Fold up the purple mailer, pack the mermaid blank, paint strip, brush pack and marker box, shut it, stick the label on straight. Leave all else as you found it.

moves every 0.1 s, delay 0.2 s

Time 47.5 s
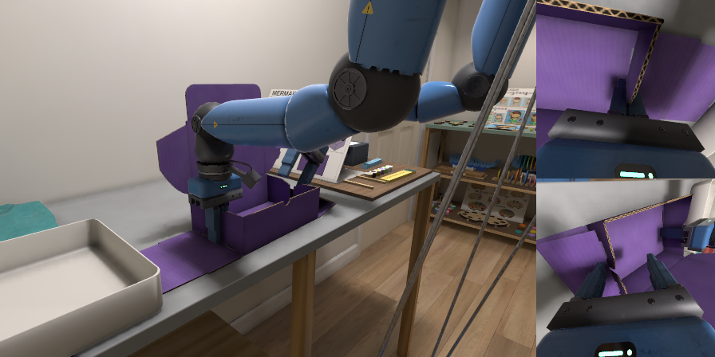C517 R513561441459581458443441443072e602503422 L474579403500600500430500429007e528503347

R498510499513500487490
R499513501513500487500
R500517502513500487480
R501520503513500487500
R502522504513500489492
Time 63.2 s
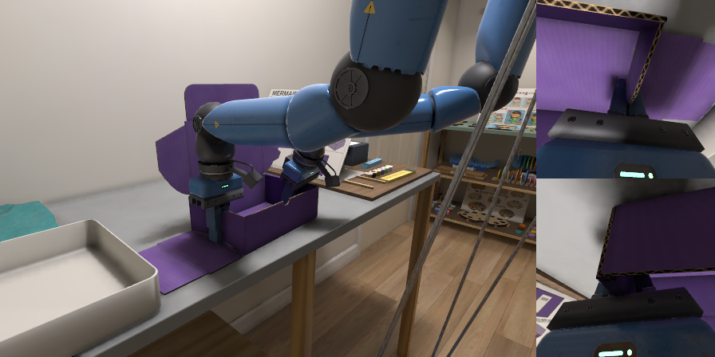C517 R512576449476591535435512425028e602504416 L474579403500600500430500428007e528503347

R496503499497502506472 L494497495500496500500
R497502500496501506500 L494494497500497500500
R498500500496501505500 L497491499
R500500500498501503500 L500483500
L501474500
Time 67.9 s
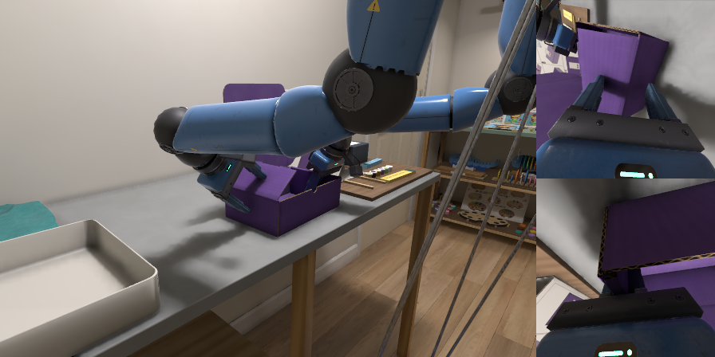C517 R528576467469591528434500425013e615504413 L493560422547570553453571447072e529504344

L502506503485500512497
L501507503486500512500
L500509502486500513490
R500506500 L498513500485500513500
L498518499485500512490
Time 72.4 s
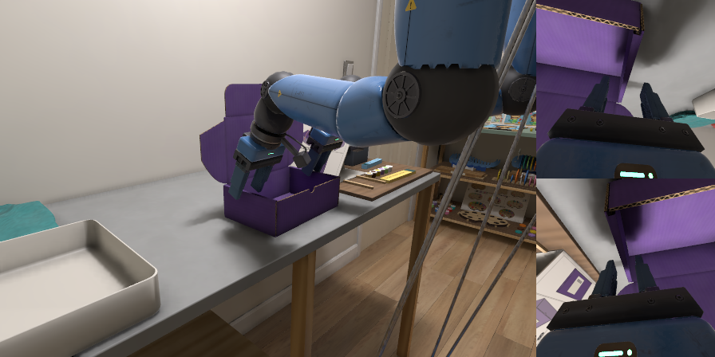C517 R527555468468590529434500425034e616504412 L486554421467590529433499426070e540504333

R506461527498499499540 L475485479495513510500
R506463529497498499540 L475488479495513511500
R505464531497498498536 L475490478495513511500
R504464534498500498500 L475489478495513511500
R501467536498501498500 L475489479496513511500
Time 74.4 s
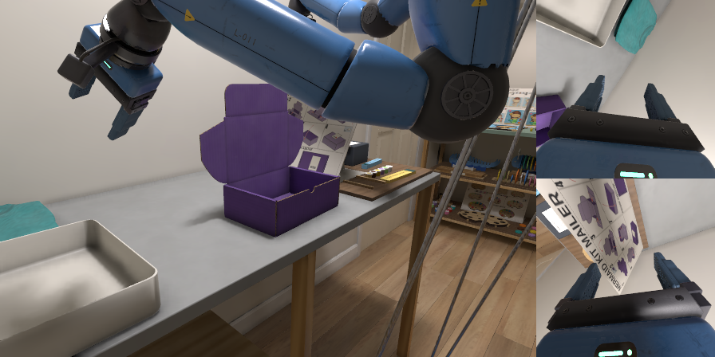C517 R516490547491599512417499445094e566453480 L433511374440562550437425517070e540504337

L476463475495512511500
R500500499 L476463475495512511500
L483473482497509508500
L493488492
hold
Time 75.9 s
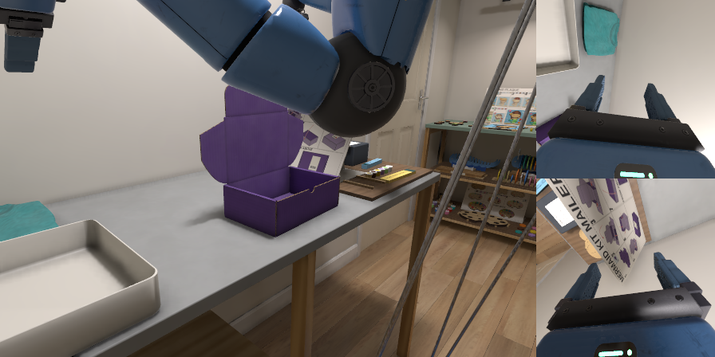C517 R514488552492599512415500447094e565449482 L419490361440554559461416538070e520503334

B499489502
L501499501499500501500 B499478503
L503497502499500501500 B499468504
B499459505
B498452506
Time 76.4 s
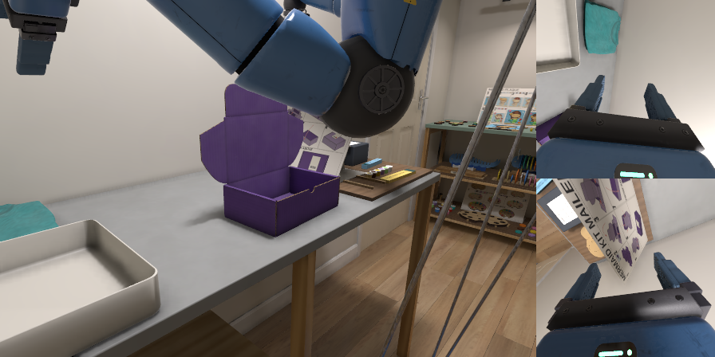C517 R518487556493599512416501446094e570449487 L425490364440554558461416537070e527503340

L503498503 B498447507
B498445507
B498446507
L499501499 B498448507
B499451507
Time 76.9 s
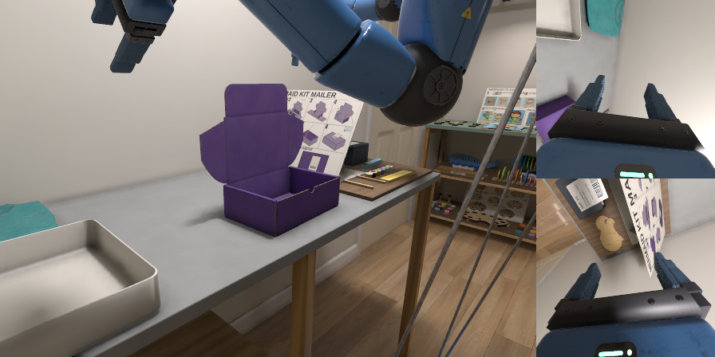C517 R536488576492599512417500444094e588449507 L447489382438554557460416537070e548503359

B499457506
B499466504
B499476503
B500486502
hold
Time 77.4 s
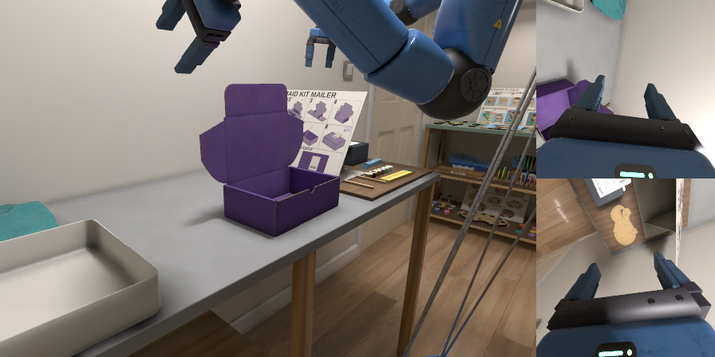C517 R547488589491599511418499442094e599449520 L462489394437554555460416536070e562503371

hold
hold
hold
hold
hold
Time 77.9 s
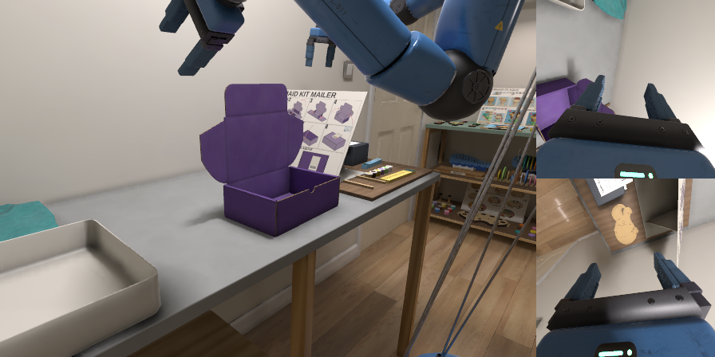C517 R546488589492599512419500442094e601449523 L462490393437554555459416536070e565503373

hold
hold
hold
hold
R500501500 L500502500
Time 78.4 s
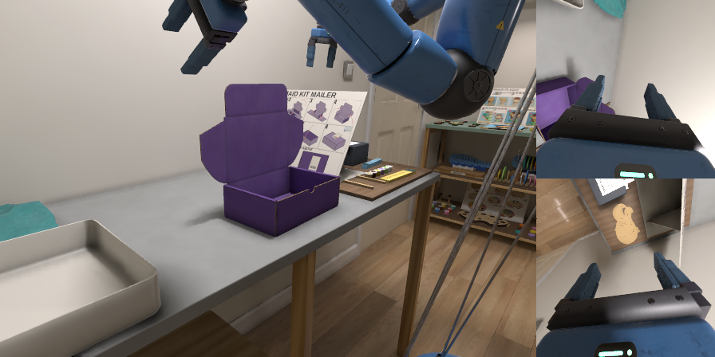C517 R547488590492599512419500442094e601449523 L463490394437554555459416536070e565503374

R501505501e500505500 L501504501e500505500
R502510501e500511500 L501508501e499511500
R501514500e500515500 L501513500e499515500
R500516500e500517500 L500517499e500518500
R499520499e500520500 L499521499e501520500
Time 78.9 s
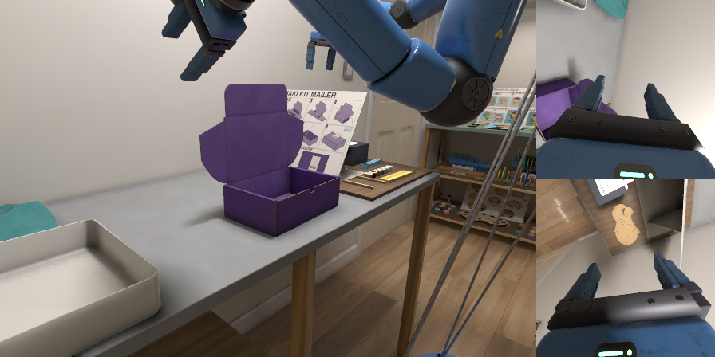C517 R547491590492599512419500442094e601451523 L463493394437554555459416536070e565505374

R499524499e500522499 L499524500e502521500
R500524500e500522499 L500524500e503521501
R501522500e500521500 L501522500e502520500
R501520500e500520500 L501520500e501520500
R500520500e500520500 L500519500e500520500
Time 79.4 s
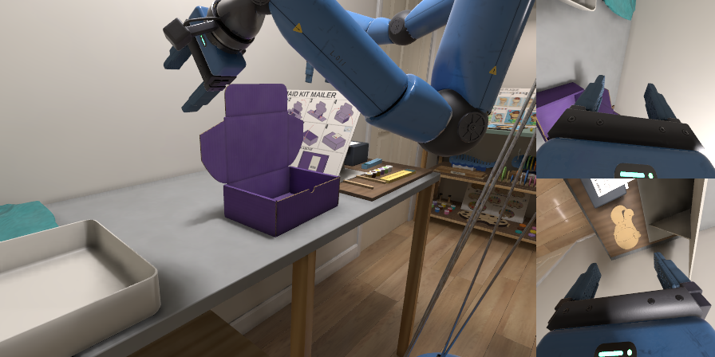C517 R547504590492599512419500442094e601462523 L462506394437554555459416536070e566516374

R500518500e500519500 L500518500e499520500
R500518500e500520500 L500519500e500520500
R500520500e500520500 L500521499e500520500
R500520500e500520500 L500520499e500520500
R500518500e500520500 L500518500e499520500
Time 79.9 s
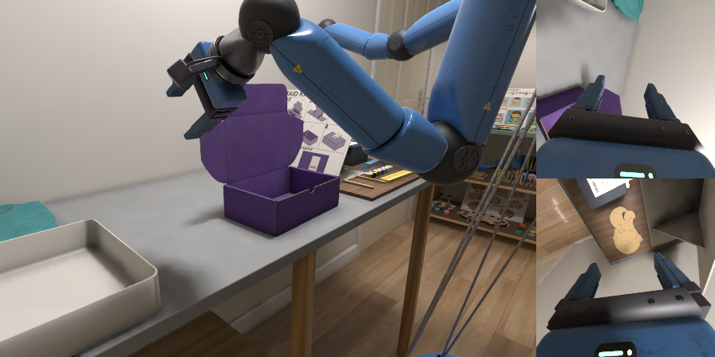C517 R547516590492599512419500442094e601476523 L462518394437554555459416536070e566529374

R500519500e500520500 L500519500e500520500
R500520500e500520500 L501519500e500520500
R500520500e500521500 L501520500e501520500
R501519500e500520500 L500520500e500520500
R501520499e500520500 L500520500e500520500
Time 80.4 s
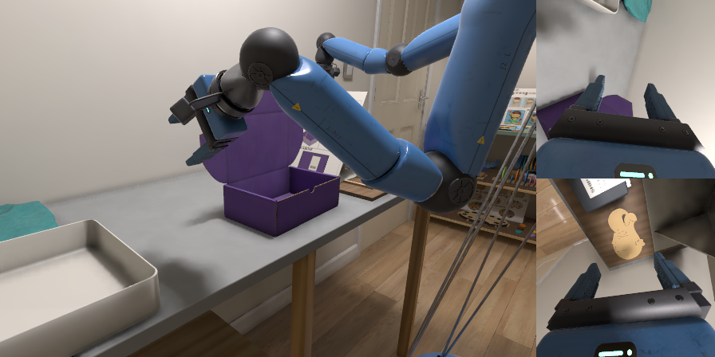C517 R547526590492599512419500442094e601485523 L463528394437554555459416536070e566538374

R500519499e500520500 L500519500e499520500
R500519500e500520500 L500519500e499520500
R500519500e500520500 L500519500e500520500
R500520500e500520500 L500519500e500520500
R500520500e500520500 L500520500e500520500
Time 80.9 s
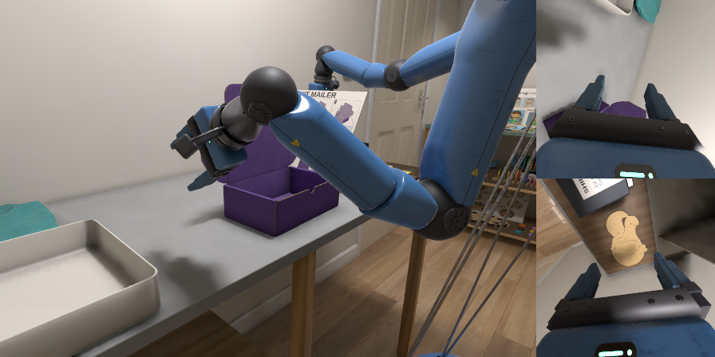C517 R547537590492599512419500442094e601496523 L463539394437554555459416536070e566550374

R500520500e500520500 L500520499e500520500
R500519500e500520500 L501520499e500520500
R500519500e500520500 L501519500e500520500
R501519500e500520500 L500519500e500520500
R501518500e500520500 L500518500e499519500
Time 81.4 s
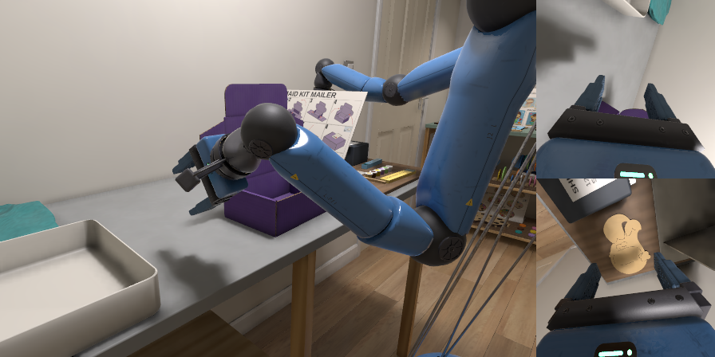C517 R547550590492599512419500442094e601510523 L463552394437554555459416536070e566563374

R500516500e500519500 L500516500e498519500
R500512500e499516501 L500512500e497518499
R500508499e500511500 L500508500e498512500
L500504500e500505500
R500501500
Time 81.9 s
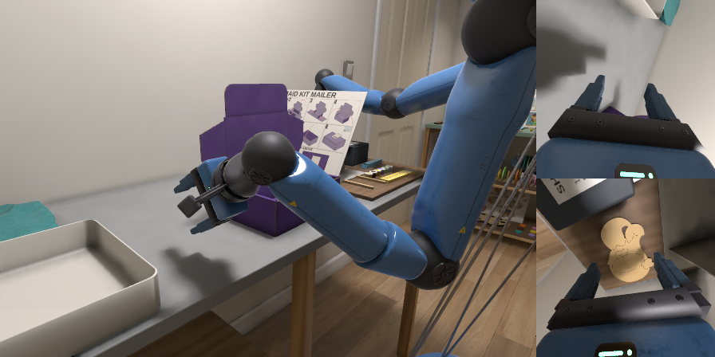C517 R547558590492599512419500442094e601519523 L462560394437554555459416536070e565573373

hold
hold
R500515501
R500530503500499500500
R501535503
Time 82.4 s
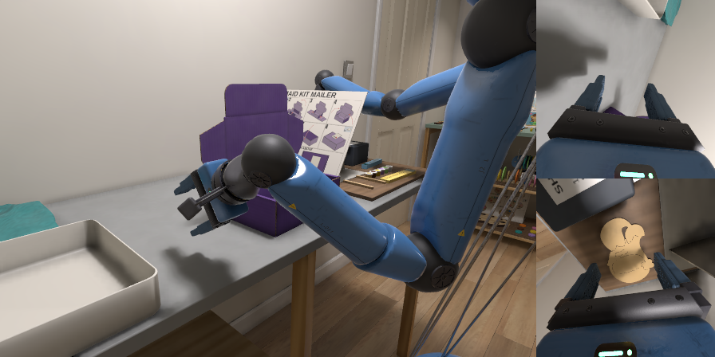C517 R547560590492599512419500442094e601519523 L462560394437554555459416536070e565573374

R500531502 L501500500
R500522500
R500512500
R500507500
R500504500
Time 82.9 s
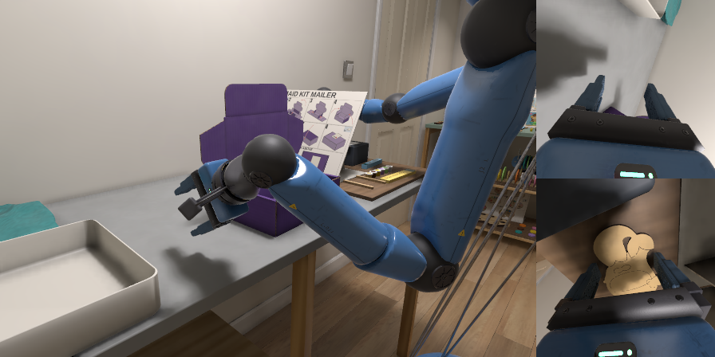C517 R547575591492599511419500441094e602522522 L463560394437554555459416536070e565573374

hold
R501501500500500500460
R501501500500500500460
R500501500500500500460
hold
R500501500500500500460
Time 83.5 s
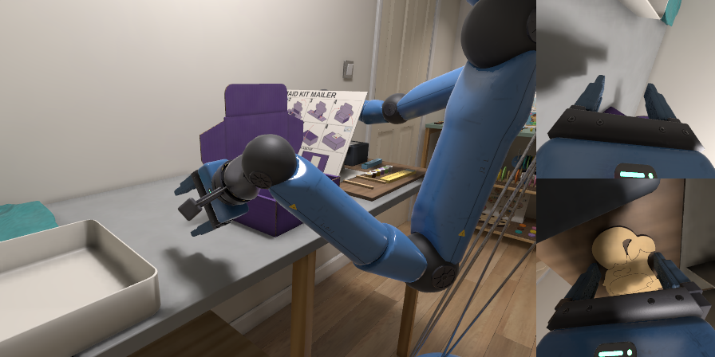C517 R547576591492599511419500441085e602522522 L463560394437554555459416536070e565573374

R500501500500500500490
R500501500500500500490
R500501500500500500490
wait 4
R500481500
R501465500
R500472500
hold
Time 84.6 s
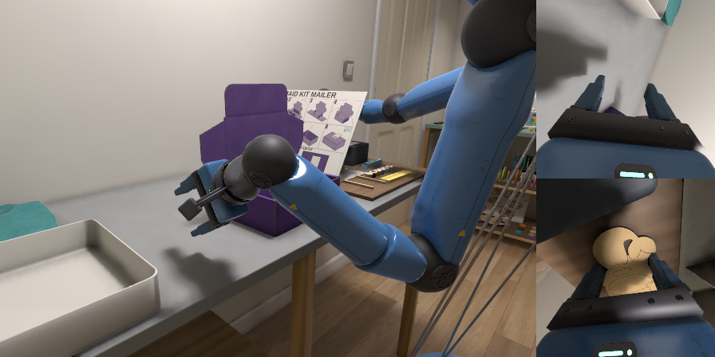C517 R547570591492599512419500441079e602521522 L463560394437554555459416536070e565573374

hold
hold
hold
hold
R501499500
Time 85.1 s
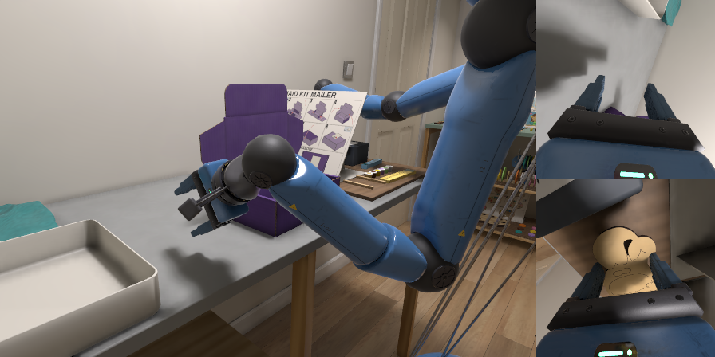C517 R547566591492599511419500441079e601520523 L463560394437554555459416536070e565573374

R501499501
R501499501
hold
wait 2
R500497500 L500498499
R500493500e500492501 L500494500e500494500
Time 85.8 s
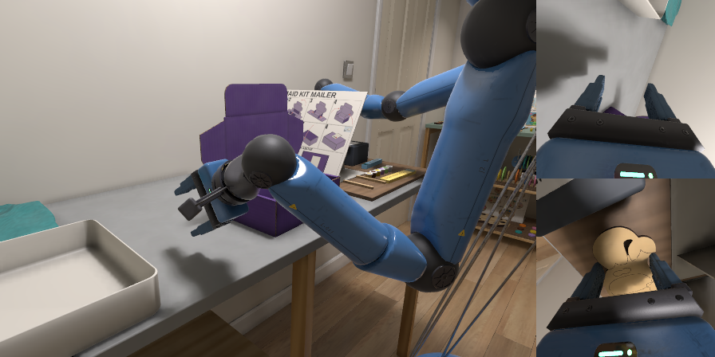C517 R547566591492599511419500441079e602520523 L463560394437554555459416536070e565573374

R500489500e500487500 L500489500e501488500
R500485500e500484500 L500485500e501484500
R501482499e500482500 L501482499e500482500
R501478499e500479500 L501478499e499480500
R500475500e500478501 L500474500e497479500
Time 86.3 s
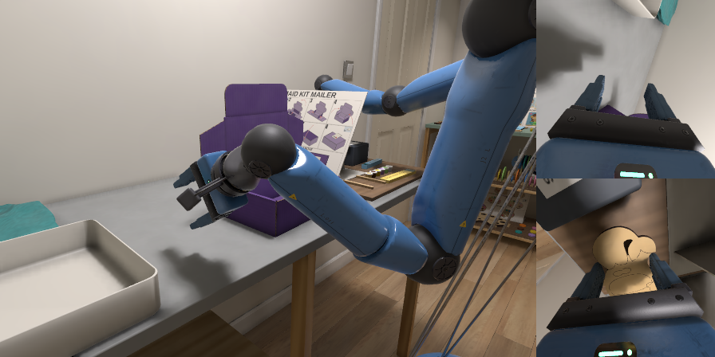C517 R547560591492599511419500441079e601513523 L462554394437554555459416536070e565566374

R500474500e499478501 L500474500e497479499
R500477500e500479500 L500478500e499479500
R500478500e500479500 L500479500e500479500
R501479499e500479500 L500479500e500480500
R501479499e500479500 L500479500e500479500
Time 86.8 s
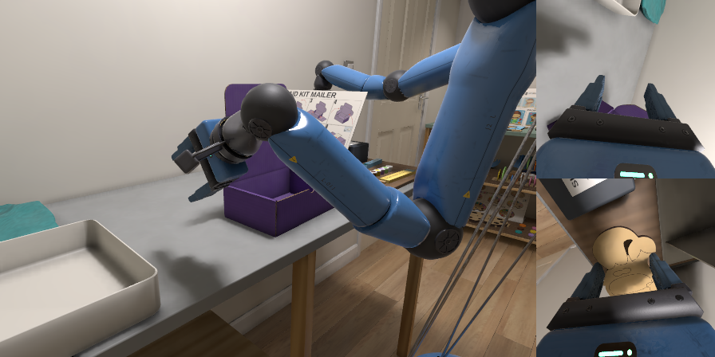C517 R547548591492599511419500441079e601503523 L463542394437554555459416536070e564557373

R500479500e500478500 L500479499e500479500
R500478500e500478501 L500478499e500479500
R500477500e500478500 L500478500e500479500
R500479500e500479500 L501479500e501479500
R500479500e500479500 L501479500e500480500
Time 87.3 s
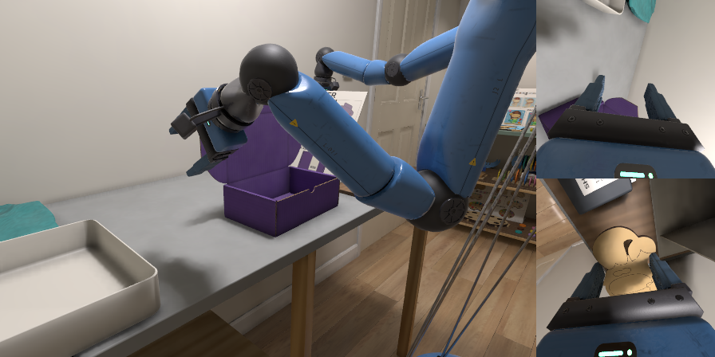C517 R547535591492599511419500441079e601489523 L462529394437554555459416536070e564542373

R501480499e500480500 L500480500e500480500
R501479499e500479500 L500479500e500479500
R500478500e500478500 L500479500e500479500
R500477500e500478501 L500479499e500480500
R500478500e500479500 L500479499e500480500
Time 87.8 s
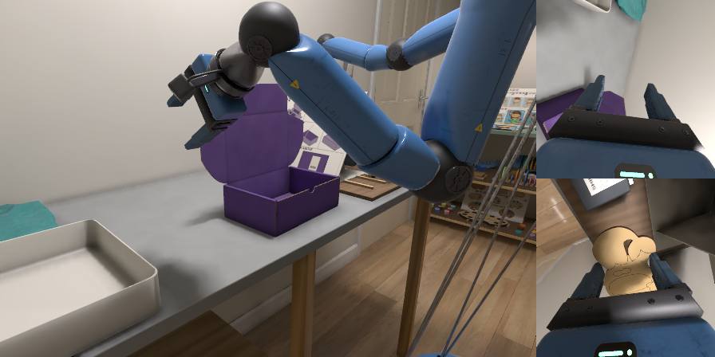C517 R547525591492599511419500441079e601480523 L463519394437554555459416536070e564533373

R500479500e500479500 L500479500e500479500
R500479500e500479500 L501478500e500479500
R501480499e500480500 L501479500e500480500
R501480499e500480500 L500480500e500480500
R500479500e500479500 L500480500e500480500
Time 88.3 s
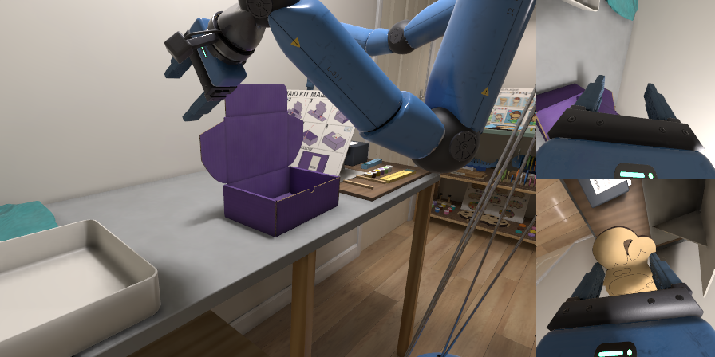C517 R547512591492599511419500441079e601465523 L463505394437554555459416536070e564519373

R500479500e500479501 L500480499e500480500
R500479500e500479500 L500480499e500480500
R500480500e500480500 L500481500e501480500
R500484500e500481500 L501484500e503481501
R501489499e501485500 L501488500e503484501
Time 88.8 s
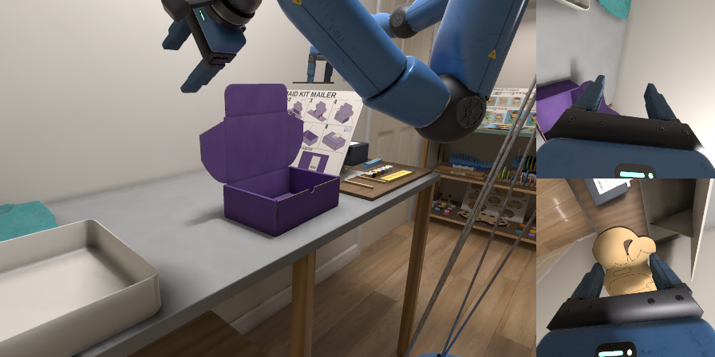C517 R547501591492599511419500441079e601456523 L462495394437554555459416536070e564510373

R501493499e500491500 L500492500e502491500
R500496500
hold
hold
hold
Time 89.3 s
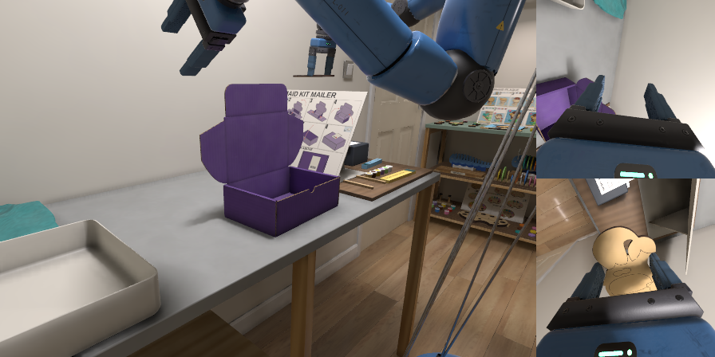C517 R547496591492599511419500441079e602450523 L463490394437554555459416536070e565503374

hold
hold
B500506500
B501517499
B502529499
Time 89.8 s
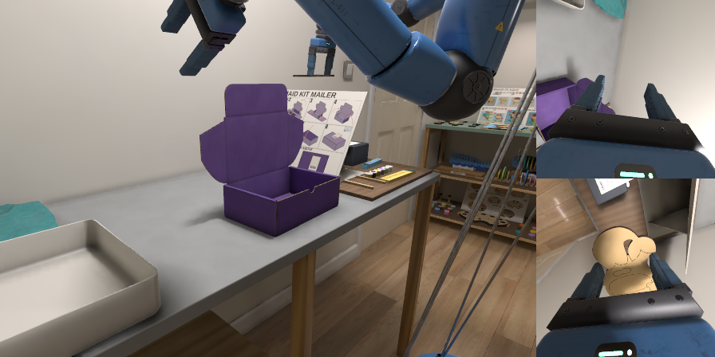C517 R547496591491599511419500441079e601450522 L462490394437554555459416536070e564503373

B502538500
B502546500
B502552499
B503554499
B503553499
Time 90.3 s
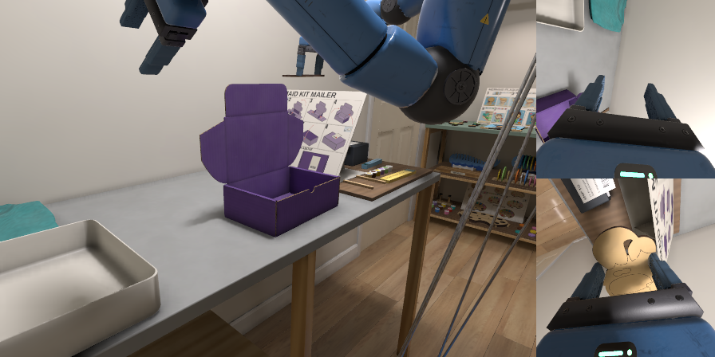C517 R533496577492599511419500441079e590450511 L448490380437554555459416536070e553503361

B502550499
B502544499
B502536499
B502527500
B501516500
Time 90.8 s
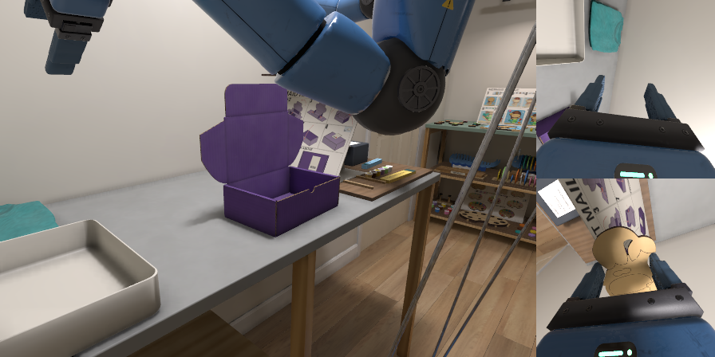C517 R513496556492599512419500442079e568450488 L427490359437554556459416536070e530503339

hold
hold
hold
hold
hold
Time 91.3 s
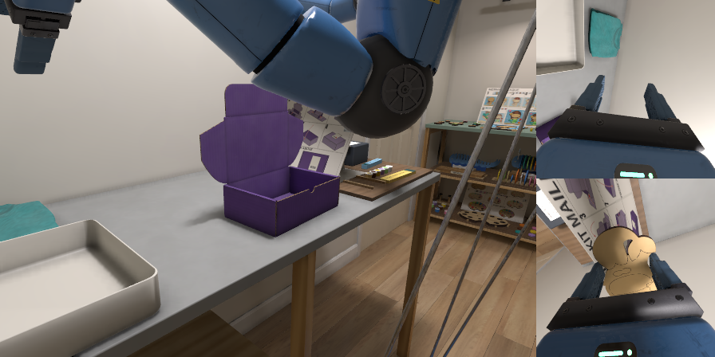C517 R511496554492599511419500442079e565450485 L425490358437554556460416536070e527503336

hold
hold
hold
hold
hold
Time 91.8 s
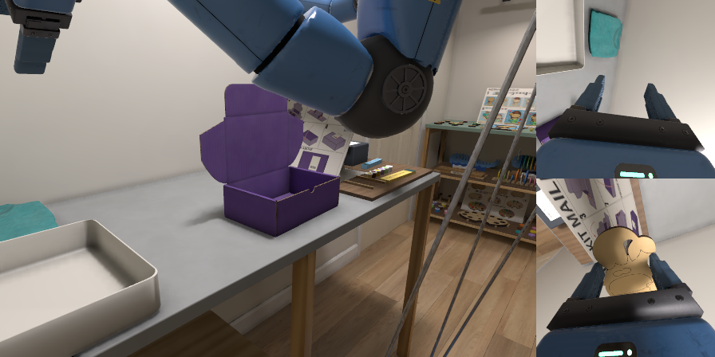C517 R510496553492599512419500442079e565450485 L425490357437554556459416536070e527503336

R508504489501496501500
R513508476502491502500
R516510469503489502500
R520511464503487503500
R524514459503485503500
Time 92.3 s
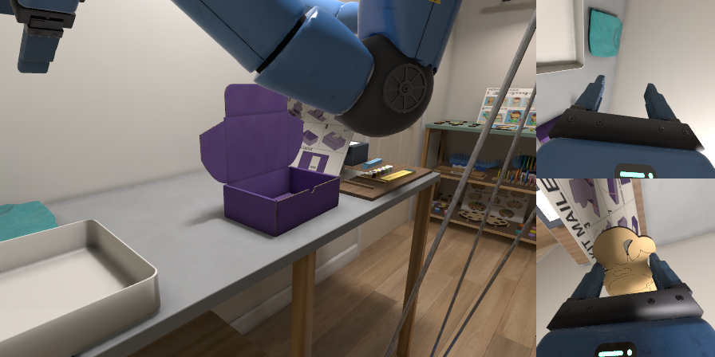C517 R516499546488598514426500433079e570466478 L425490357437554556459416536070e527503336

R526515458504484503500
R525515458504484503500
R525515457503484503500
R524515457503484503500
R524515457503484503500
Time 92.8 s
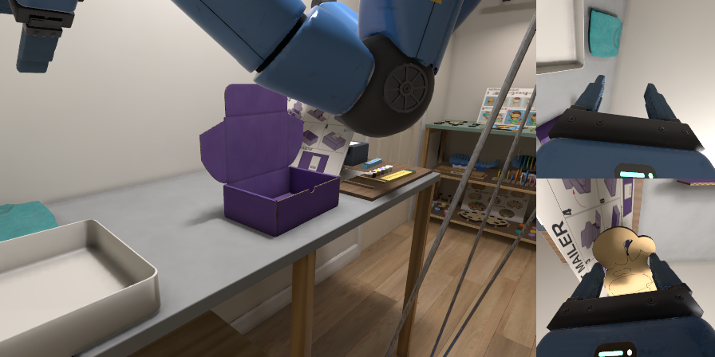C517 R529507523477596516448502414079e586490459 L425490357437554556459416536070e527503336

R523515457503484503500
R522515456504484503500
R522516456504483503500
R519517456503483502500
R516518457502483502500
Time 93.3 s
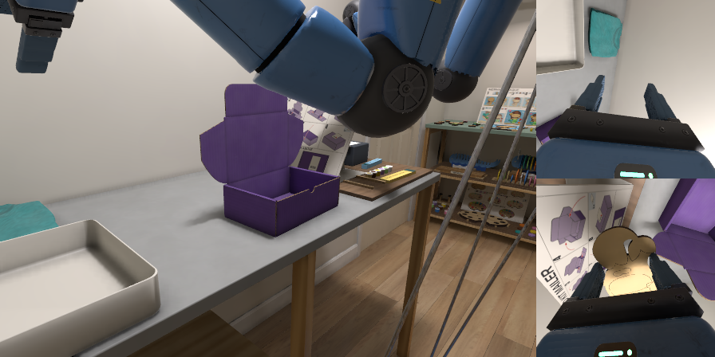C517 R542515499467593514477507403079e604502437 L425490357437554556459416536070e527503336

R512519457502483501500
R508520458502483500500
R502520460502482499500
R496521462502482498500
R488522465501483497500
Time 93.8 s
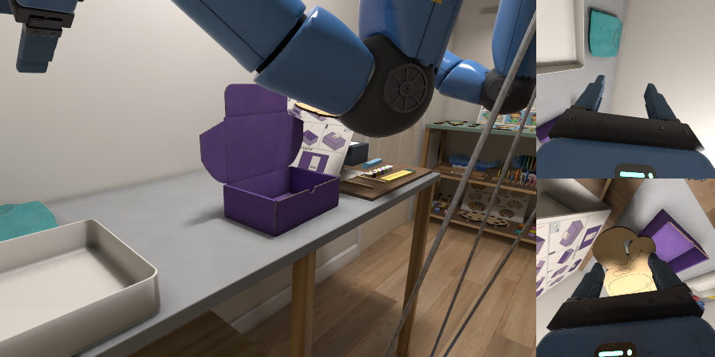C517 R547526475462592507511511401079e619505418 L425490357437554556459416536070e527503336

R481524468500484495500
R473524473499484494500
R466524477499485493500
R462523479499486492500
R460523481500486491500
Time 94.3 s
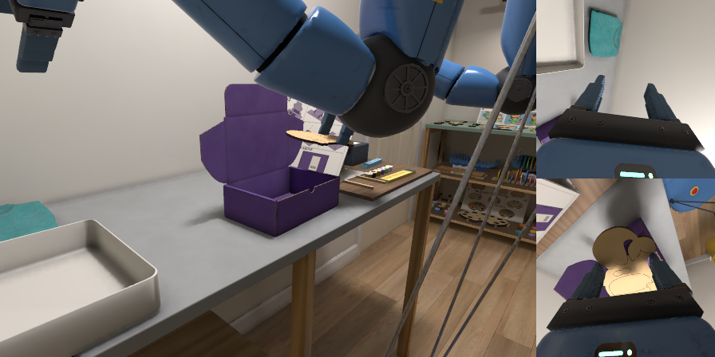C517 R535540458472596497542509410079e617505420 L425490357437554556459416536070e527503336

R460522482500486491500
R463521483499487492500
R475518488499492495500
R489513495500497498500
R498506499500499500500
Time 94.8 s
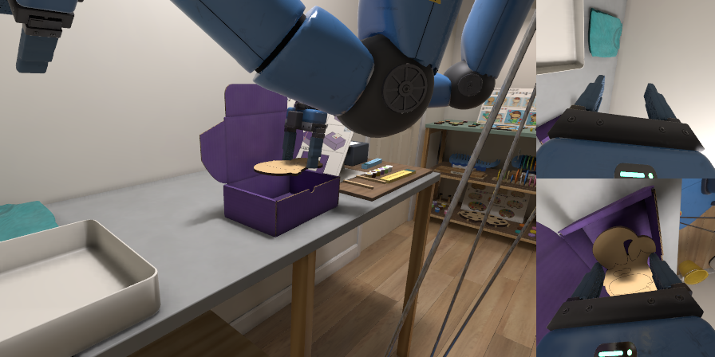C517 R515553449489599491563500422079e597502427 L425490357437554556459416536070e527503336

hold
hold
hold
hold
R499500500
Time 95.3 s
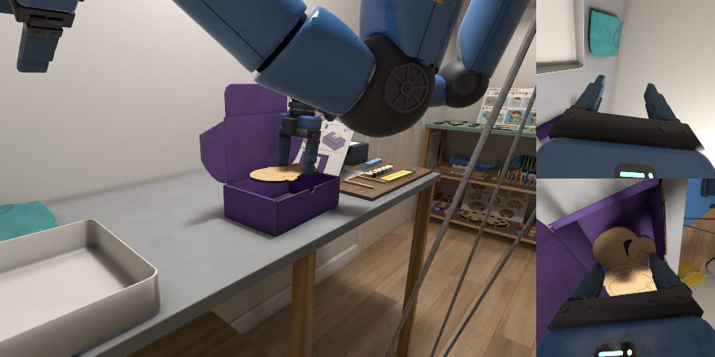C517 R515554448489599491564500423079e596502427 L425490357437554556459416536070e527503336

R499511500
R499531499
R498545499
R499548500
R500538500
